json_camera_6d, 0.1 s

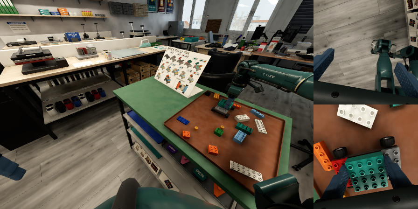R 417 -4 608, 2 79 61, -73 43 -54, 62. L -376 166 230, 0 78 63, 97 -14 17, 110. Base. Head -13 38. Camera 1295, 0 -79 -62
{"right": {"position": [0.417, -0.004, 0.608], "rotation": [0.688, 0.431, -0.583, -0.725, 0.427, -0.540], "gripper": 0.062}, "left": {"position": [-0.376, 0.166, 0.230], "rotation": [-0.225, -0.609, 0.760, 0.974, -0.143, 0.174], "gripper": 0.110}, "base": [0.000, 0.000, 0.000], "head": [-0.219, 0.666]}

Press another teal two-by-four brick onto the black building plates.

{"right": {"position": [0.417, -0.003, 0.608], "rotation": [0.688, 0.428, -0.586, -0.725, 0.424, -0.542], "gripper": 0.072}, "left": {"position": [-0.375, 0.165, 0.230], "rotation": [-0.225, -0.609, 0.761, 0.974, -0.142, 0.175], "gripper": 0.110}, "base": [0.000, 0.000, 0.000], "head": [-0.219, 0.666]}
